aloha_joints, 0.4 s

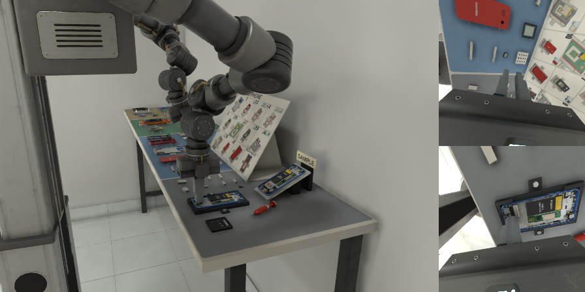R joints 65 -13 -120 93 -67 -26 -77, 285 40 29, 0 0 -100, 100 7 0, 0. L joints 72 59 -118 136 -58 -56 71, 338 348 133, 34 5 -94, 94 6 34, 15. Torso joints 936. Base. Camera 106 -773 430, 27 92 -29, 96 -28 0
[1.262, 1.022, -2.055, 2.382, -1.017, -0.985, 1.240, 0.14, 1.127, -0.222, -2.095, 1.622, -1.176, -0.451, -1.343, 0.00, 0.936, 0.000, 0.000, 0.000]

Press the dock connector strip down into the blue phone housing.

[1.262, 1.023, -2.054, 2.380, -1.016, -0.983, 1.236, 0.14, 1.119, -0.222, -2.101, 1.612, -1.168, -0.455, -1.352, 0.00, 0.936, 0.000, 0.000, 0.000]
